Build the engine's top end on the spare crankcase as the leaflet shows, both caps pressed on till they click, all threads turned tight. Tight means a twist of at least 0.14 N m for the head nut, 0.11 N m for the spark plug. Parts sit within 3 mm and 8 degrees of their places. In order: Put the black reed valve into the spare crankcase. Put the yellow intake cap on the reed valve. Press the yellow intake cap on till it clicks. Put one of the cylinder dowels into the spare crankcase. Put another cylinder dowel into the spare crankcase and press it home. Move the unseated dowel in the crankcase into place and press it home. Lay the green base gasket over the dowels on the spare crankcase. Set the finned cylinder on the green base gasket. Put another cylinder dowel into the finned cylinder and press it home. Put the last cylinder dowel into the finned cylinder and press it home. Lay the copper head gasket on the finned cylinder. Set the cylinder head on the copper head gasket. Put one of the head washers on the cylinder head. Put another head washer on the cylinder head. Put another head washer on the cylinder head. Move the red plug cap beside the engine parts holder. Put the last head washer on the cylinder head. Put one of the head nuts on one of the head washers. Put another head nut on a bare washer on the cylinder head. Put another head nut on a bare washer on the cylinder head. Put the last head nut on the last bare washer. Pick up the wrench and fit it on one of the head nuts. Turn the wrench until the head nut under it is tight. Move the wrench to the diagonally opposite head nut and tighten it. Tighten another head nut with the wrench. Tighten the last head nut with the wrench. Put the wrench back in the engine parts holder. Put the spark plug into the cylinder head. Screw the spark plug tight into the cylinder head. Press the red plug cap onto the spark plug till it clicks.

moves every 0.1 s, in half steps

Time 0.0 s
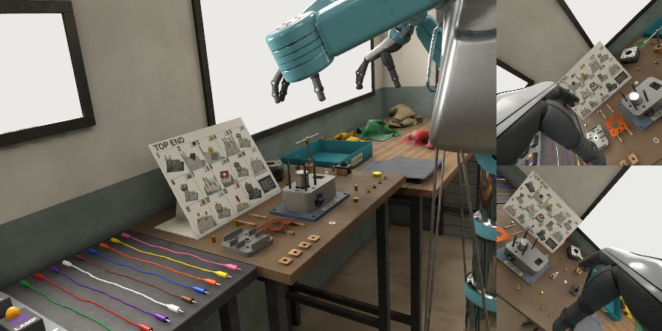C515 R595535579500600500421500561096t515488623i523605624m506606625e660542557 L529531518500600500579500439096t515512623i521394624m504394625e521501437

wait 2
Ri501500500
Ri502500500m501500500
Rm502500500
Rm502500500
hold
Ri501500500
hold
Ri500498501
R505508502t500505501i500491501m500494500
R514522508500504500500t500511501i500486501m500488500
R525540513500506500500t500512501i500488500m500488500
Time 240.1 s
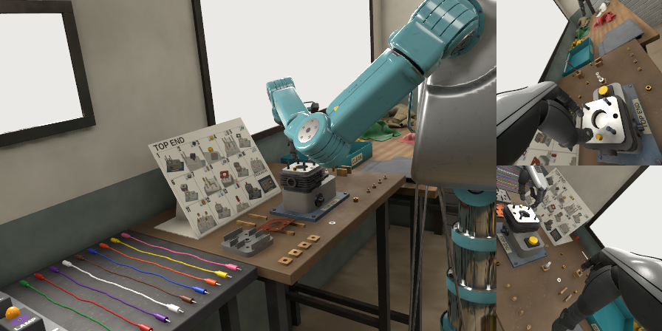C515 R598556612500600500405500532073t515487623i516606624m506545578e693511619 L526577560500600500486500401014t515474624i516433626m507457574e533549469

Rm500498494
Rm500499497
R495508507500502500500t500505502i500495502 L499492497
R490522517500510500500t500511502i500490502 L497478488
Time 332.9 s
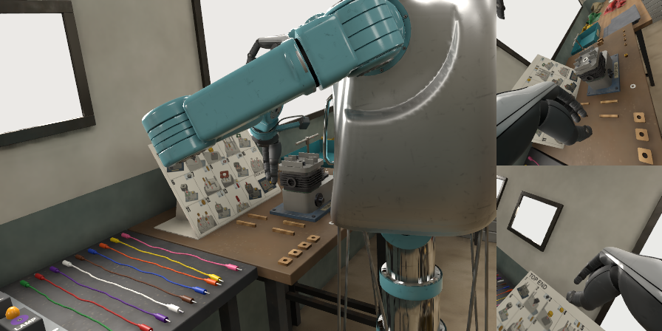C515 R503515576442580485422450537008t515530624i515563626m507543574e621473580 L507576504500600500503500400018t515470624i521437626m504437626e469527417

R514530537481532487500e518586519
R521546522486522476500e507602518
R523556503496508470500e496612518
R522556490505492465500e484606512
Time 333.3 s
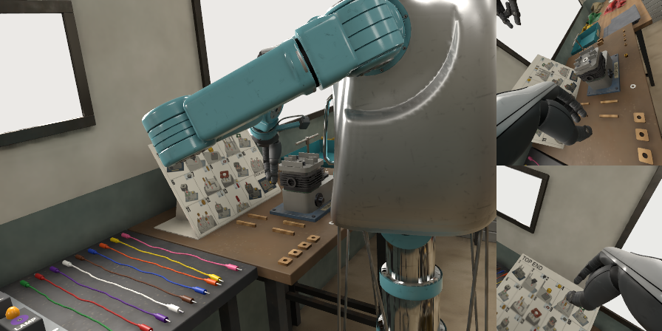C515 R508525579454588486420467550008t515530624i515563626m507543574e622494584 L507576504500600500503500400018t515470624i521437626m504437626e469527417

R520550478512478464500e472600509
R518544473515468465500e463596505
R516534468517460471500e453586501
R516528463518454473500e451574498
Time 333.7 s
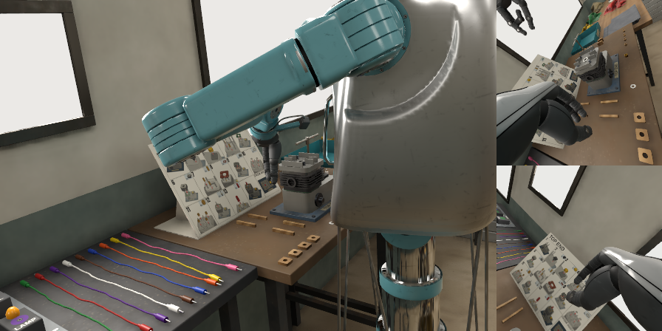C515 R513534573479597487405483526008t515530624i515563626m507543574e615513585 L507576504500600500503500400018t515470624i521437626m504437626e469527417

R514522463519452478500e445566495
R514516463517452481500e448556494
R514510464514452484500e450546493
R510506467512456488500e453536492
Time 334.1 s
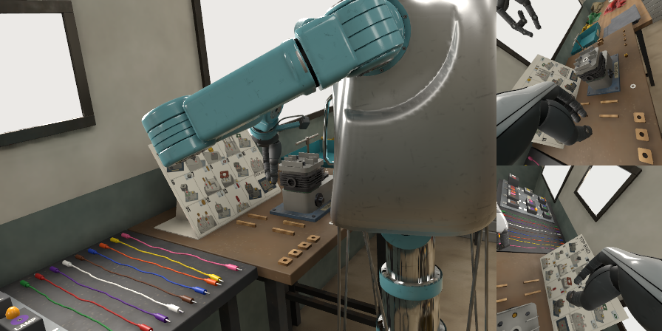C515 R516537566495600494401494490008t515530624i515563626m507543574e605525584 L507576504500600500503500400018t515470624i521437626m504437626e469527417

R508504471510460491500e459528493
R508504477510466493500e466522494
R505500485506474496500e474516495
R504500491503484497500e482510496
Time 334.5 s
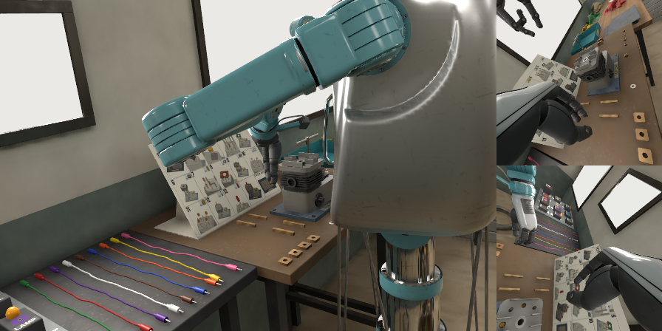C515 R517537562499600499405499468008t515530624i515563626m507543574e597530582 L507576504500600500503500400018t515470624i521437626m504437626e469527417

R502500495501492498500
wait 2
R500500500
Rt500496501i499505501
Rt500484502i499518502
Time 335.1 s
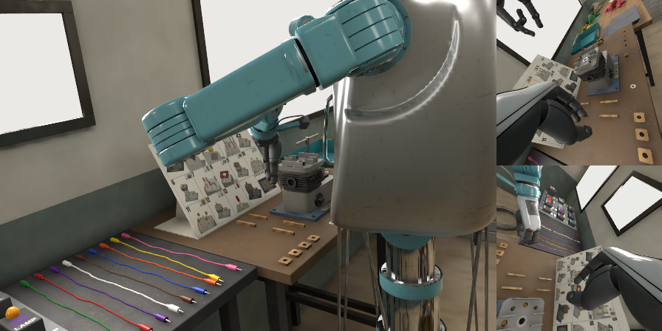C515 R518537561500600500406500466008t515530624i515563626m507543574e596531582 L507576504500600500503500400018t515470624i521437626m504437626e469527417

Rt500470501i500532500
Rt500464498i500535497
Rt500472497i501525496
hold
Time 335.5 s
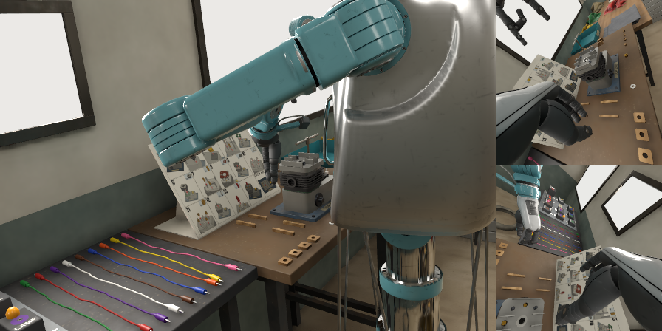C515 R518537561500600500406500466064t515493624i515602625m507543574e596531582 L507576504500600500503500400018t515470624i521437626m504437626e469527417

hold
hold
hold
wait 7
R499514488t500507502i500492502 L500488500
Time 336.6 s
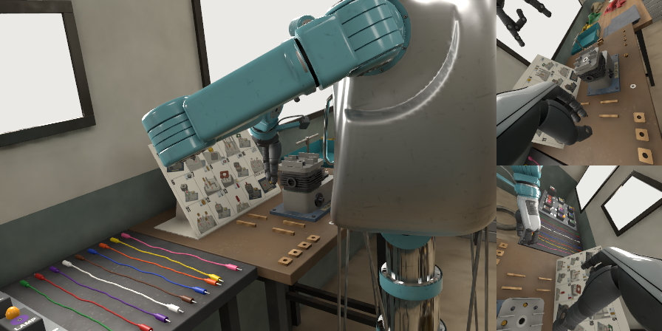C515 R518537561500600500406500466072t515488623i515606624m507543574e596531582 L507576504500600500503500400018t515470624i521437626m504437626e469527417

R499532473t500513502i500487502 L500476500
R497552457t501515500i500484498 L494472493
R496568446t500511497i500488494 L488476484
R495578437502502501500t500508493i500489487 L473484466498498499500
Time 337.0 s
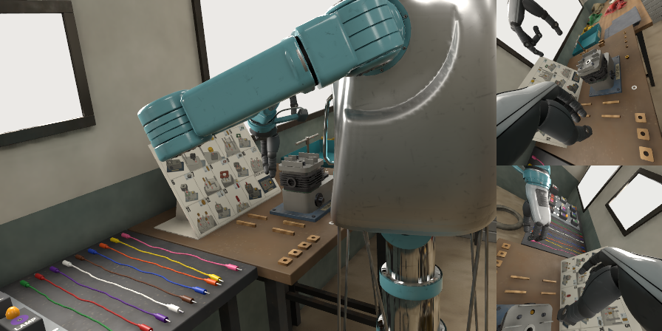C515 R517547553500600500406500466047t516503624i515588623m507543574e598536579 L506571502500600500503500400018t515470624i521437626m504437626e468524416

R495582432t500510487i501489485 L459494449
R496584430t501510485i501490489 L445498432500498500500
R494586430t501511489i501490495e504556456 L434500421500496500500
R494586430499502502500t501512494i501492499e504558451 L431500415500496500500
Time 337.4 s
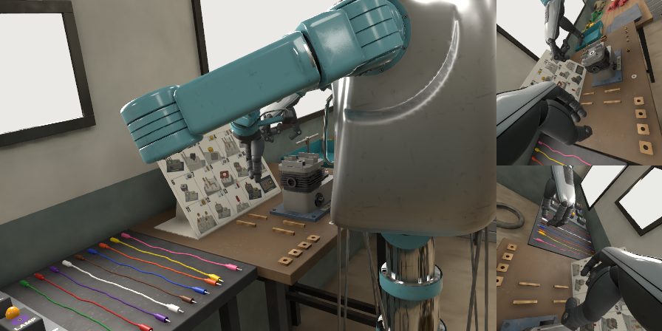C515 R516565539500600500406500467028t516516609i517574608m507543574e599546572 L495570489500600500506500400018t515470624i521437626m504437626e467521398

R496586430e505554450 L431498415500496500500
R495586432t500505498i501492497m500500499e506550448 L431498415500496500500
R495584432t500497500i500499500m499500500e505546443 L431500415500496500500
R495584432500502500500t500499500 L431502415498496499500
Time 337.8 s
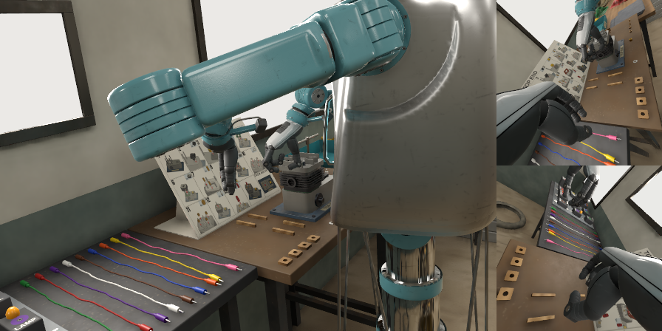C515 R515583524499600500405499468016t517524606i518566607m506543574e600557561 L481570471500600501508501400018t515470624i521437626m504437626e471514376

R495586432t500501500i500501500 L431500415498496499500
R495586432t501511496i502490495m500500498 L431498415500496500500
R495584432t500501500i500501500m501500500 L432498417500496500500
R495578437t500500501 L436500423500496500500
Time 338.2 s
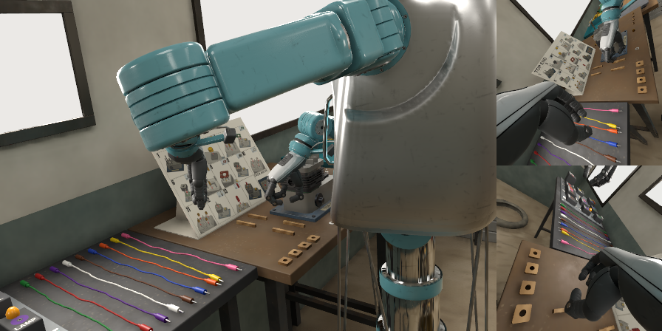C515 R513601510500600500405500469009t517529604i518562605m506543573e601565548 L466570453500600501511500401018t515470624i521437626m504437626e480508360

R496568444t500497502m500500501 L443500431499496502500
R497552457500502500500 L457500448
R500534471 L472500466
R499518487 L486500483498500499500
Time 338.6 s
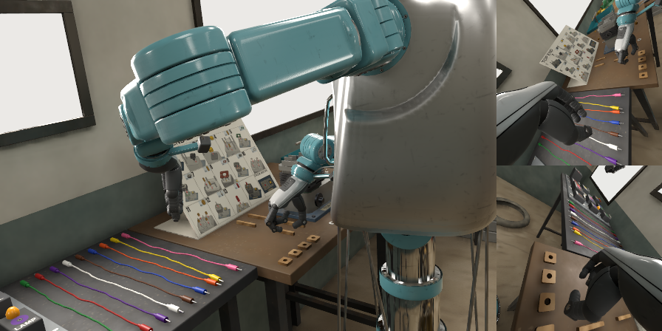C515 R513612501500600500405500469015t517526606i517568607m506543574e601569539 L457569442500600501513501401018t515470624i521437626m504437626e485506354

L494500493
hold
hold
hold
R499488502e503490499 L502490501e503494499
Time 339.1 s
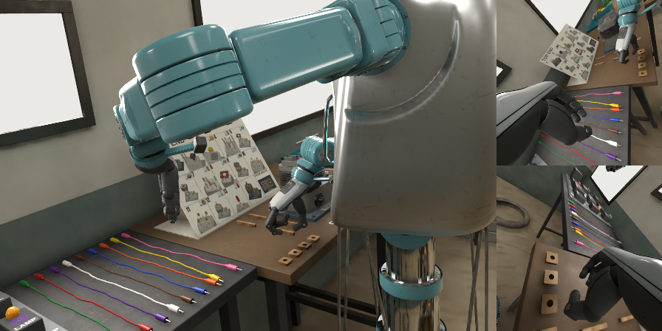C515 R513613500500600500405500469015t517526606i517568607m506543574e601569539 L456569441500600500513500401018t515470624i521437626m504437626e485506353

R499472502e503474497 L502472501e505488498
R500456500e504460495 L500456500e508482497
R501450498e502456496 L500450500e510478498
R500448500e501456498 L500450500e509478500
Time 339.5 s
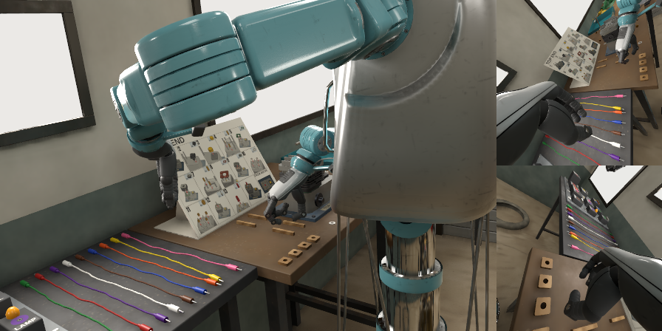C515 R513605500500600500405500469015t517526606i517568607m506543574e601562538 L456561441500600500513500401018t515470624i521437626m504437626e487502353

R500454500e501458498 L500454500e509480500
R500468500e503458497 L500468500e508484501
R501486498e504472495 L500486500e505496502
Le504504502
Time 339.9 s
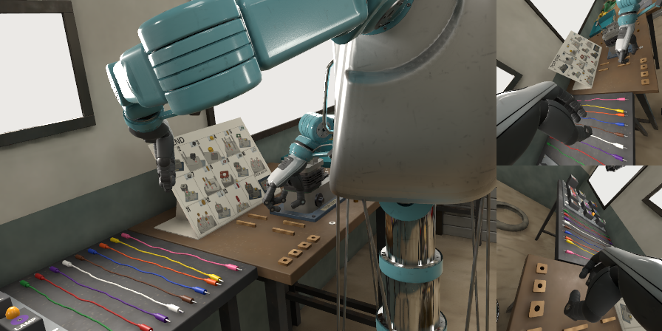C515 R513598500500600500405500469015t517526606i517568607m506543574e601554538 L456554441500600500513500401018t515470624i521437626m504437626e488499353

hold
hold
R499498502
L500498500
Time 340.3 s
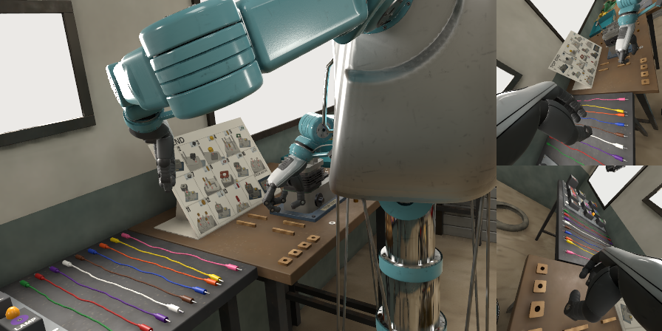C515 R513598500500600500405500469015t517526606i517568607m506543574e601554537 L456554441500600500513500401018t515470624i521437626m504437626e488500353

B499497497
B496486488
B492471474
R507500505499500502500 L506496507 B488458462
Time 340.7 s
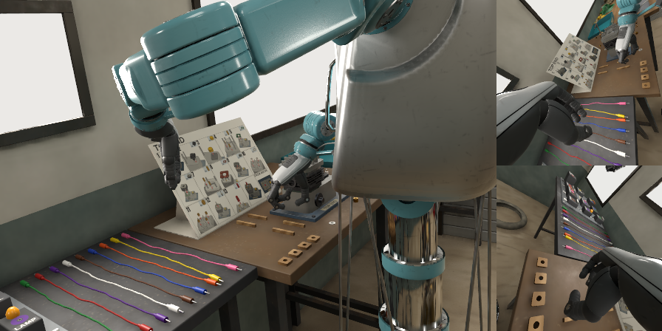C515 R516598504500600501404500472015t517526606i517568607m506543574e609554541 L458555446500600500511500401018t515470624i521437626m504437626e489500361

R506500507 B485451456
B485451457
B487458462
B490470472
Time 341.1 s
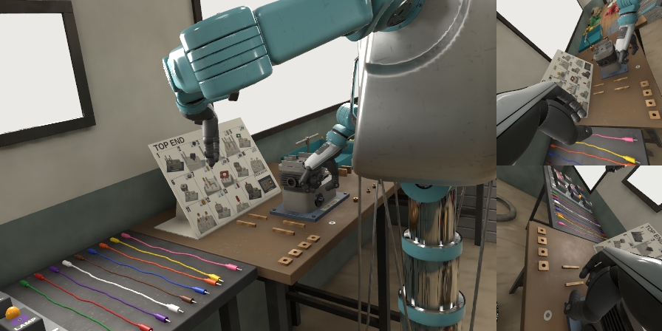C515 R541598529499600500401499486015t517526606i517568607m506543574e635554551 L476554480500600499497499400018t515470624i521437626m504437626e493500388

R497500497 B495485486
hold
hold
hold
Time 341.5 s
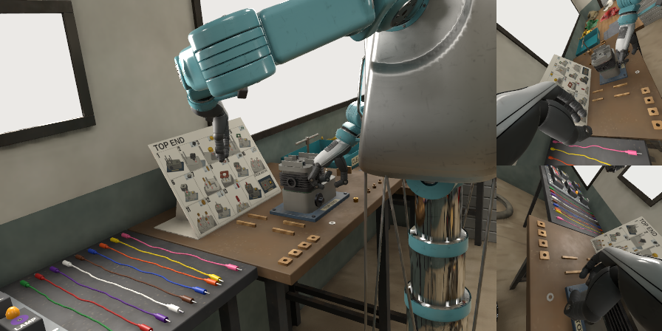C515 R546598533499600500401499488015t517526606i517568608m506543574e640554552 L479554485500600500494500400018t515470624i521437626m504437626e494500393

hold
hold
hold
hold
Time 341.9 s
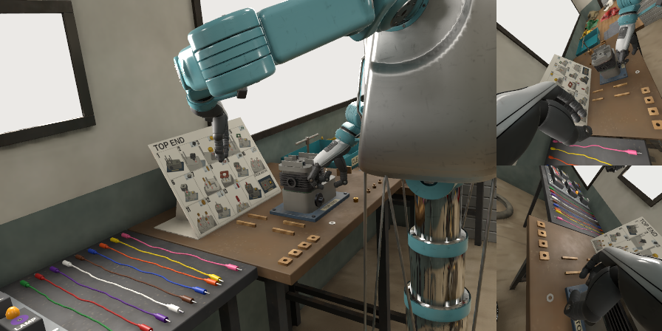C515 R546598532499600500401499488015t517526606i517568608m506543574e640554552 L479554485500600500494500400018t515470624i521437626m504437626e494500393

hold
hold
R502514501
R500528500
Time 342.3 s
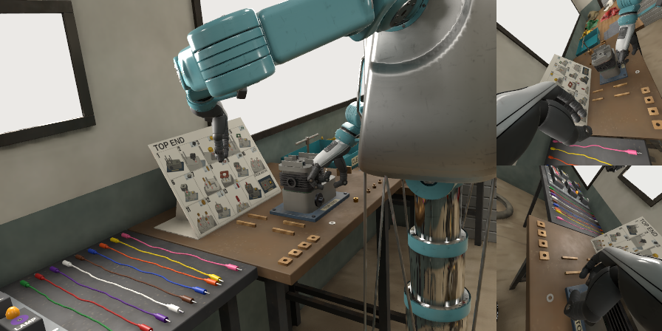C515 R546599532499600500401499488015t517526606i517568608m506543574e640554552 L479554485500600500494500400018t515470624i521437626m504437626e494500393

R501544498
R501554498
R503560499
R503556499
